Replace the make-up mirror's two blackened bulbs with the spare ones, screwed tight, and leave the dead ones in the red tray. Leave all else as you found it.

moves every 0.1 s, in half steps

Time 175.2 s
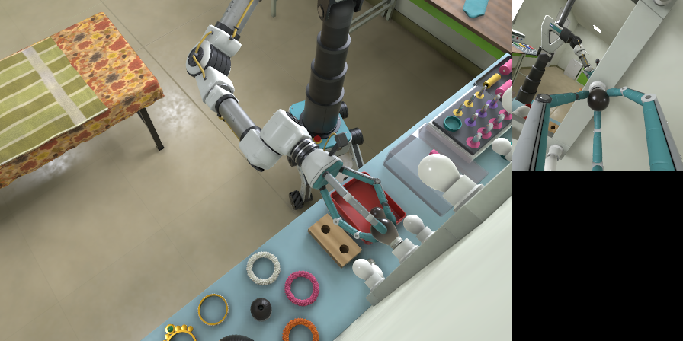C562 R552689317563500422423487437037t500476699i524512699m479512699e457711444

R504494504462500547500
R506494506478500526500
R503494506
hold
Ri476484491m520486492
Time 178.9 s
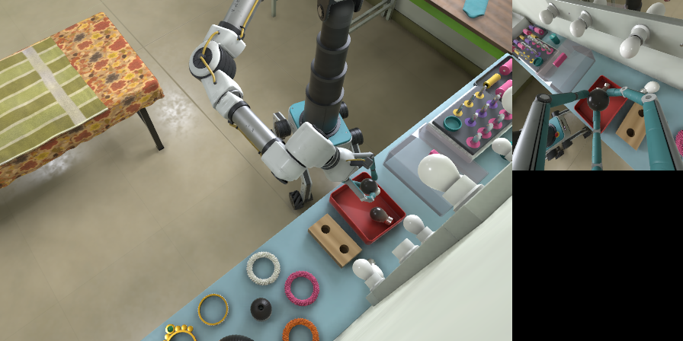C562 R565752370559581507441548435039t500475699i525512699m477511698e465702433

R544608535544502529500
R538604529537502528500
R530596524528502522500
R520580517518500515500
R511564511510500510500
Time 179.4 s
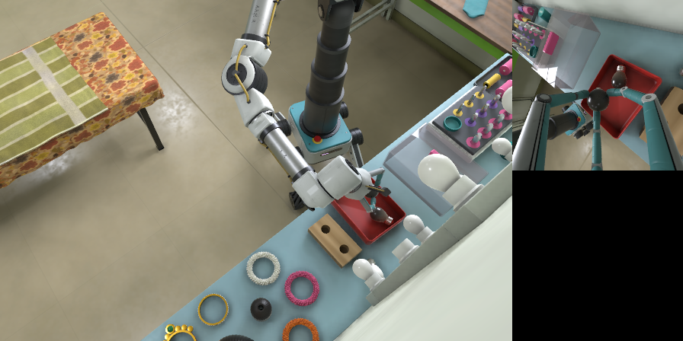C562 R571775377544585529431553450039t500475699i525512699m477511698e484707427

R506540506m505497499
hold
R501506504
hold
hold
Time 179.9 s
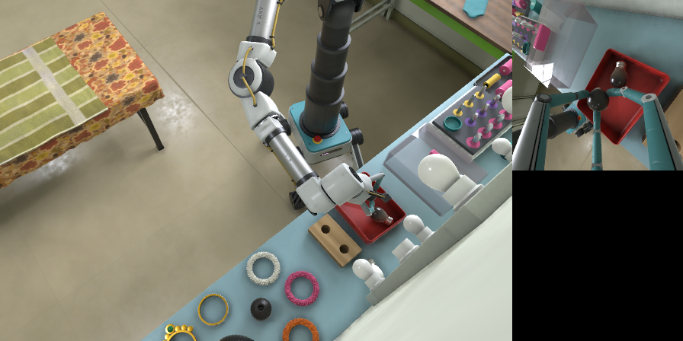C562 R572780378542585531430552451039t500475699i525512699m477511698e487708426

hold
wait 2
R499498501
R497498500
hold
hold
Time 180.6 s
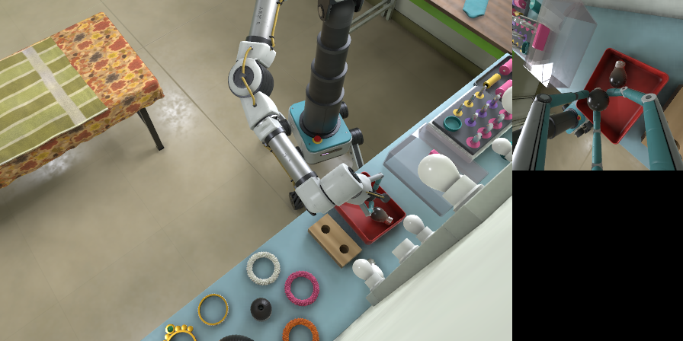C562 R571781377542585530430552451039t500475699i525512699m477511698e487708426

hold
R503498503
R503506503
R503516503
R501530504
R501538504
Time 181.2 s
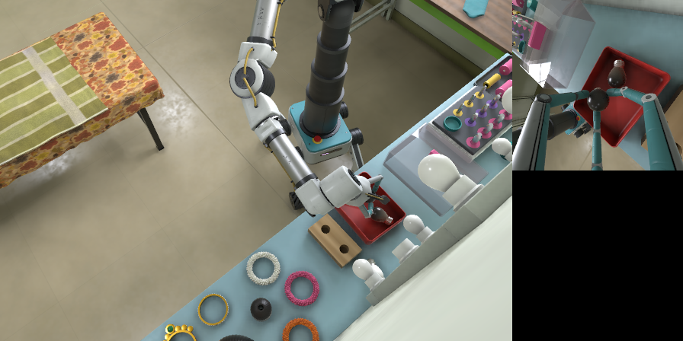C562 R572784377542585530430552451039t500475699i525512699m477511698e488709427

R499544504
R497542500
R490536496
R486526492
R484520493
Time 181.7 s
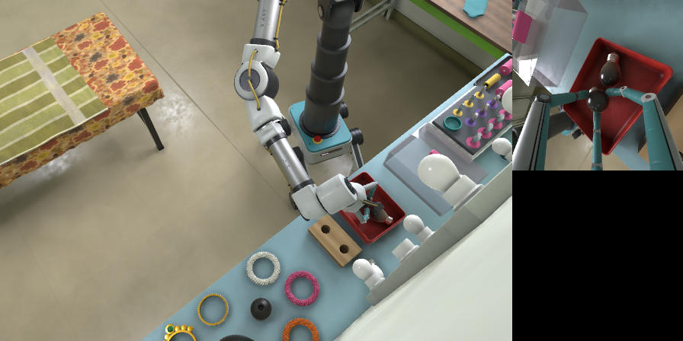C562 R570792376542585530430552451038t500476699i524510698m477512699e491711427

R490512496t500506499i494496499m504498499
R496508499t500502500i498500500m501499500
Rt500499500i501502500m499500500
R500500503t500498500m499500500
Rt500498500i502501500m499501500
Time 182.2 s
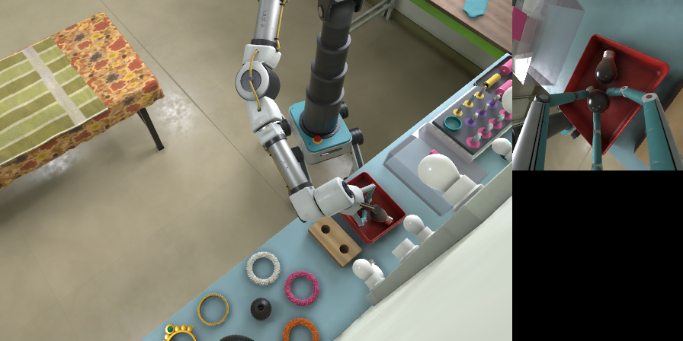C562 R569794375542585530430552451042t500474699i526512699m475512699e491712427

Rt500497500i502501500m498501500
Rt500494500i504503500m496503500
Ri503504500m496503500
Rt500496500
hold
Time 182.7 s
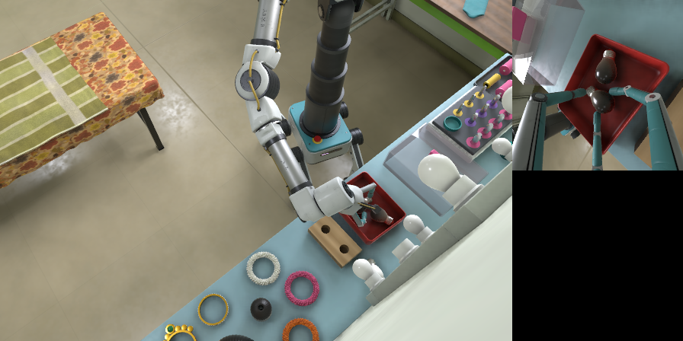C562 R569794375542585530430552451053t500467699i529516699m471516699e491712428

Rm500501500
Ri499500501
hold
hold
R496474499501502501500t500498501i501501500m498501501
R491452492500506503500
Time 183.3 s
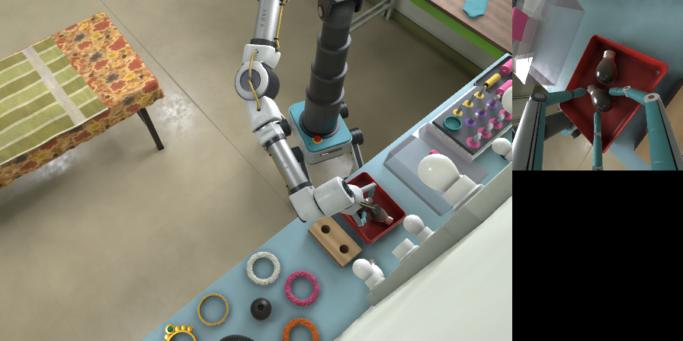C562 R568792375542585530430552451055t500466700i529517700m470517700e491711427

R490434479500522508500t500498500
R491432466502542516500
R495440456503564523500
R501450448503580525500
R505460443500590525500
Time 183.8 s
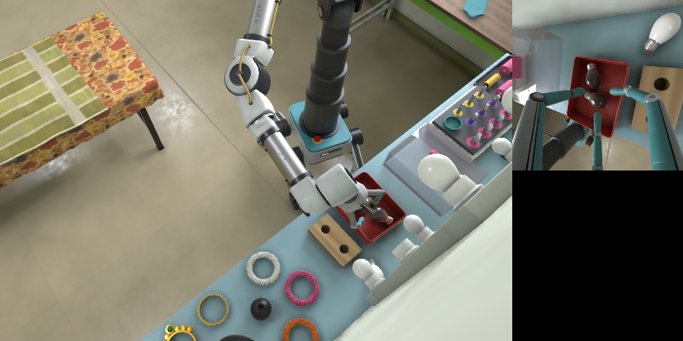C562 R567780365539591516410541484057t500464699i530517700m469517700e485705425

R507470442499596521500e493484493
R508478441497598517500e499490496
R511484441497600511500
R514490440494600506500
R515496439493602501500
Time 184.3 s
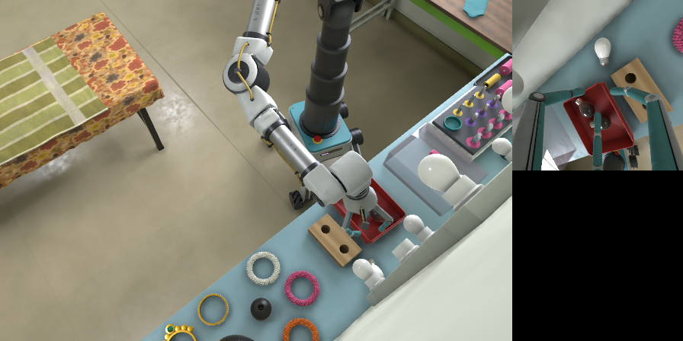C562 R568777350531594488419532548057t500464699i530517700m469517700e485702424

R515504439491600497500
R515508436490598493500
R515516436489594489500
R517522438486586486500
R517530443487572485500
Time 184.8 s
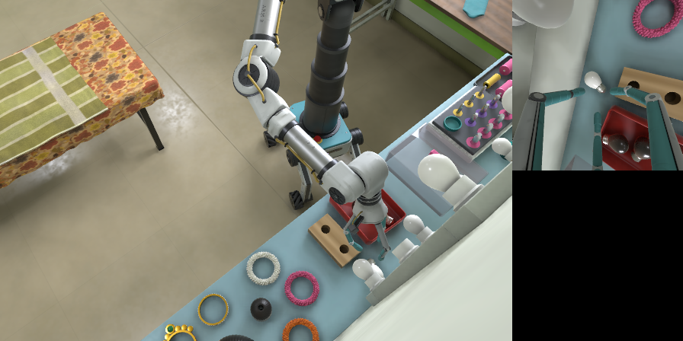C562 R570781334520591463469541586057t500464699i530517700m469517700e491703423

R517534452489556486500
R512534462491538492500
R510532473494524494500
R506520486
hold
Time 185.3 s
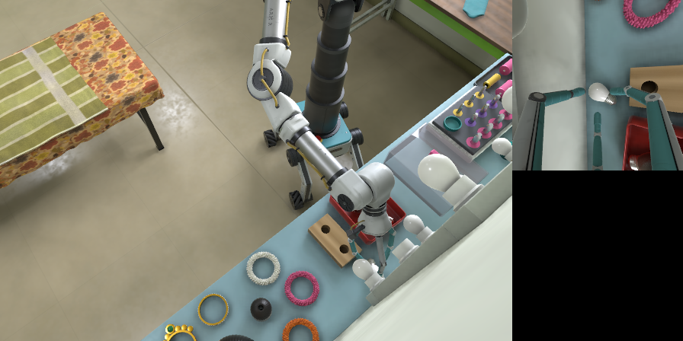C562 R572787326516588455492546588057t500464699i530517700m469517700e499706423

hold
hold
R501506499
R503516494
R506526489
R507532484t500502500i498499500m502499499
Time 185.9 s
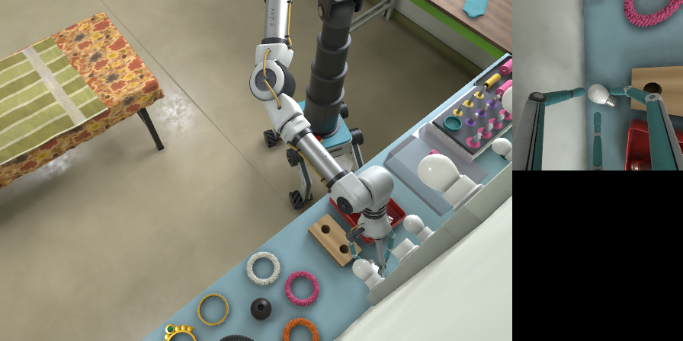C562 R572790325516588455492546588057t500464699i530517700m469517700e502707423

R507532484t500503500i495497499m505497499
R506528486t500508499i490494498m511494498
R504520490t500501500i499499500m501500500
R503514494t500501501i500500501m500500501
Rt500503501i497499501m503499501
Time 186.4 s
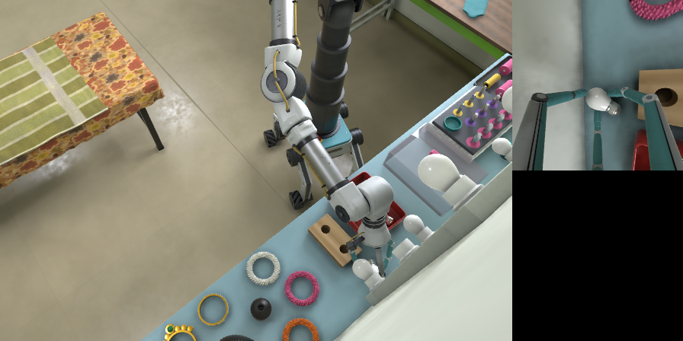C562 R573796321516588455492546588047t500469699i525514699m475515699e509707423

Ri496498500m504498500
Rt500506500i496498500m505497500
Rt500504499i496498499m504498499
Rt500508497i490495497m509494497
Rt500511496i485491495m515491495
Rt500511497
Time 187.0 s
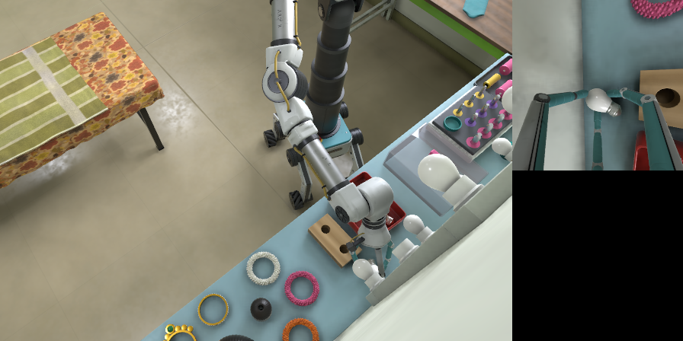C562 R573797321516588455492546588039t500473699i522513699m478513699e509708423

Ri486492496
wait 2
R493472513m514492496
R480446526
R452426543499494501500
R428420561499488501500t500509498i487493496m513493496
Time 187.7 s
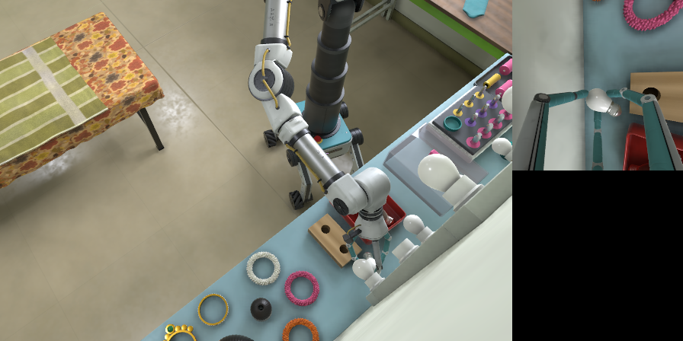C562 R568789325516588455491547588039t500473699i522513699m478513699e500707423

R402426574500482503500
R385432583501476501500
R372440582503470503500
R366446579501464504500
R362454566500458503500
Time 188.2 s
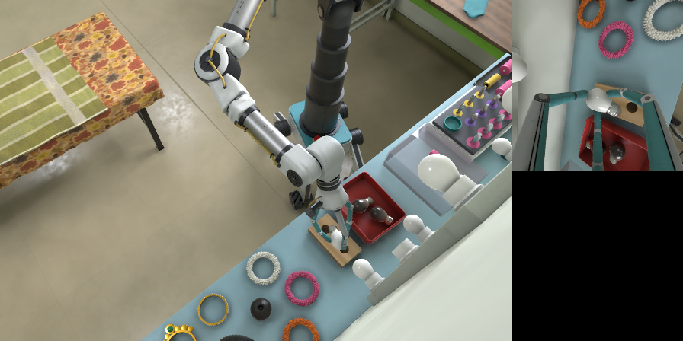C562 R543776342523588458473547584040t500473699i522513699m478513699e466701432

R362462552499452504500
R370478529497448503500
R387494504497446503500
R418520481496452501500
R449540466494462500500
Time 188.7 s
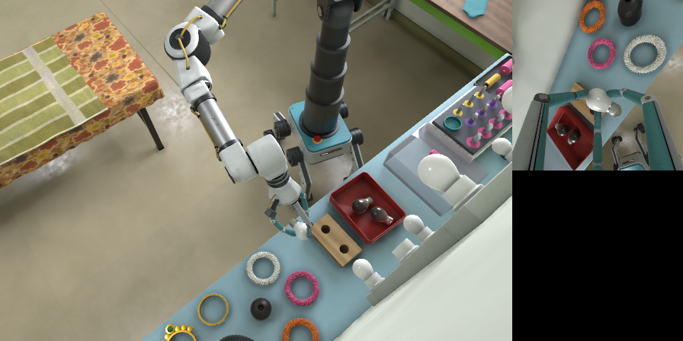C562 R520775345535588467444547568040t500473699i522513699m478513699e447694443

R476550470494474500500
R491546480
R497530494
R500512500499498501500
hold
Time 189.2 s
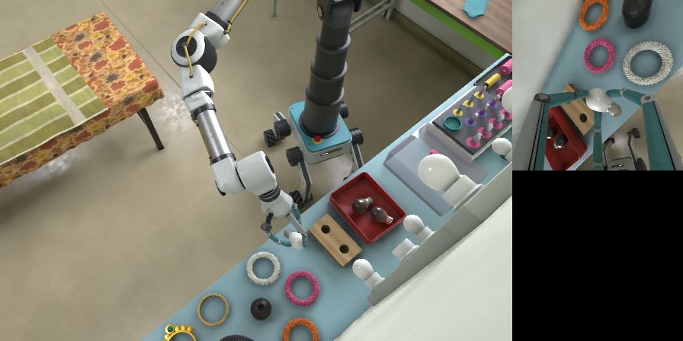C562 R517782342537587469438549562040t500473699i522513699m478513699e450699443

Ri487494497m514493496
hold
hold
R501506504
R501516504
R501530504
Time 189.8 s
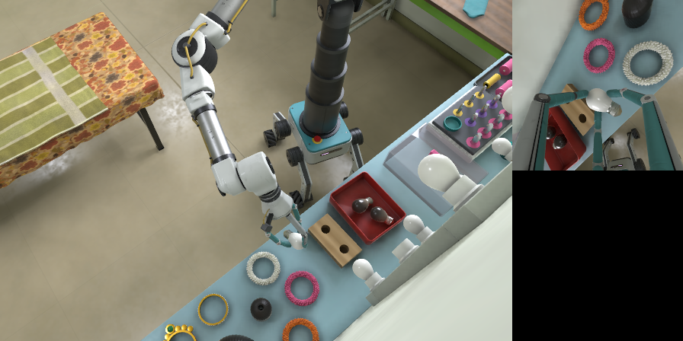C562 R518784342537587469438549562040t500473699i522513699m478514699e451699442

R501536501
R500542503
R500542503
R501538504
R501532504
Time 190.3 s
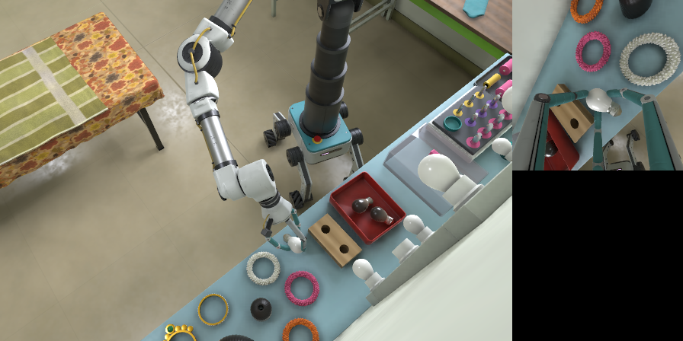C562 R517793342537587469438548562040t500473699i523513699m478514699e454704443

R503524503t500508499i486494496
R503516503t500506499i489495497m510494497
Rt500502499i496498499m503498499
Rt500499500i501500500m500501500
R500498503t500499500i501501500m499501500
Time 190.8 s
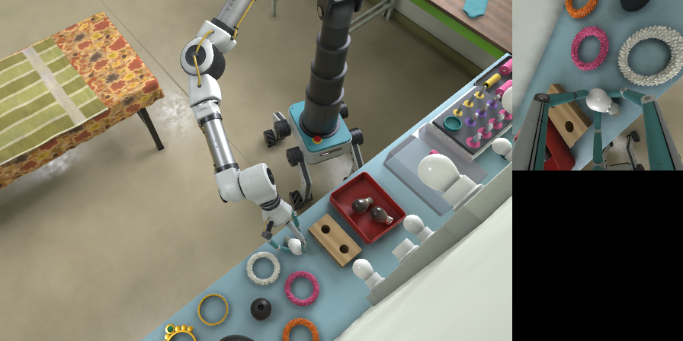C562 R518796342537587469438549562042t500472699i523514700m477514700e455706443

Rt500498500i502501500m499501500
Rt500498500i502501500m498501500
Rt500495500i506503500m495503500
Rt500495500i506503500m494503500
hold
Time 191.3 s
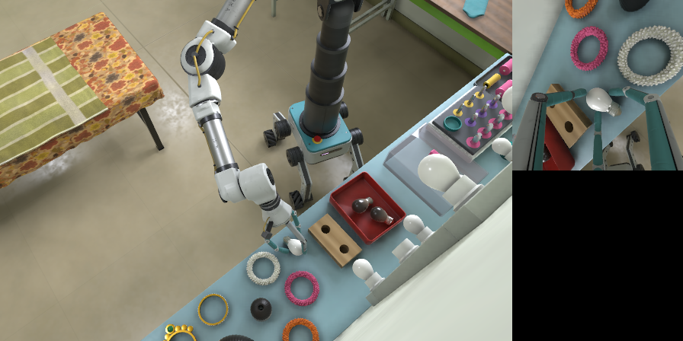C562 R517797342537587469438549562051t500468699i528516700m473517700e455706443

Rt500498500
hold
hold
R494470509501500501500
R492442514501500504500
R494416514507500516500
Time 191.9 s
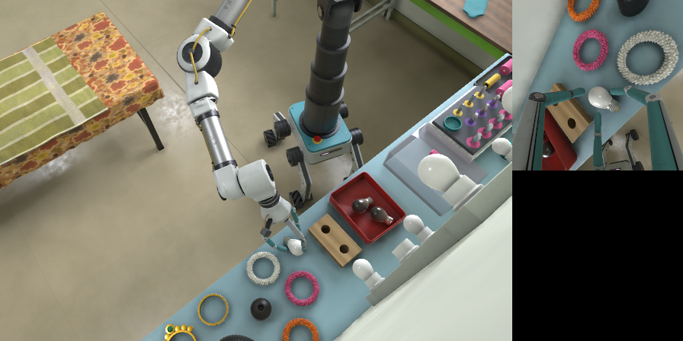C562 R516791343536588469437547562057t500465699i531518700m470518700e453703443

R506412511516498530500
R520424500524496546500
R532446493532496556500
R534476488530498558500
R530500487526498551500
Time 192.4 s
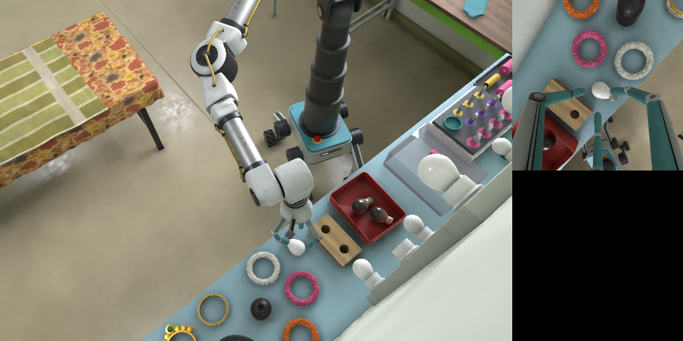C562 R518781343509598485426517566058t500465699i531518700m470518700e465694429

R520520491519498535500
R510530496510498521500
R501524499504500510500
R499512501501500504500
hold
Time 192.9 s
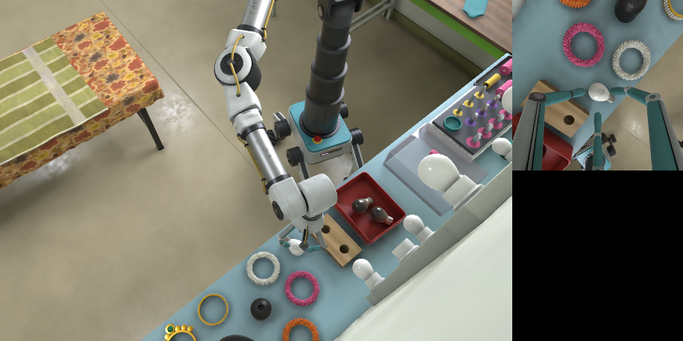C562 R519786342492600494425498566058t500465699i531518700m470518700e480694422

hold
hold
R501506501
R500518500
R500532500
R497538500t500502500i498499500m502499500
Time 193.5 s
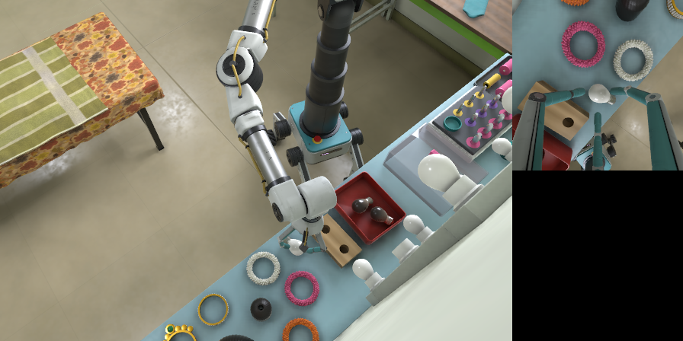C562 R519789342492600494425498566058t500465699i531518700m470518700e481695422

R497538500t500503500i495497499m505497499
R499534501t500501500i498499500m502499500
R500526503t500503500i496498499m504497499
R500518503i498499500m501499500
R499508501t500504500i496498500m504498500
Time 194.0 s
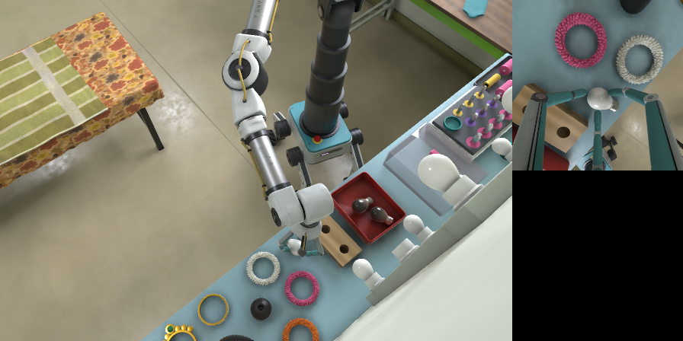C562 R519796341492600494425498566048t500469699i526515699m474515699e484698422

Rt500504501i497498501m503498501
Rt500504500i497498500m503498500
Rt500505500i496498500m504497500
Rt500503499m504498499
Rt500507498i491495497m509495497
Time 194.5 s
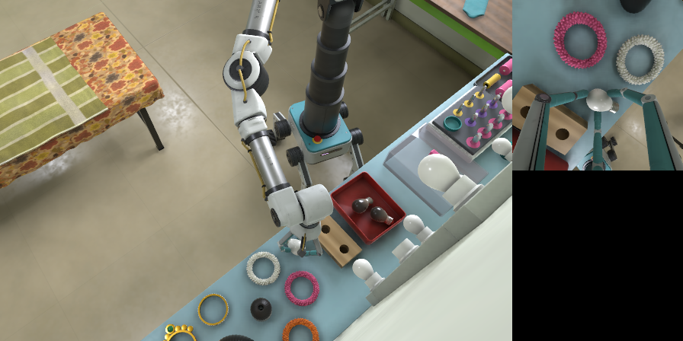C562 R518797341492600494425498566042t500473700i524514700m476514700e485698422

Rt500511497i486492496m514492496
Ri485491495m515491495
hold
hold
R501474504i487492496m514493496
R503452506499500499500i487493496m513493496
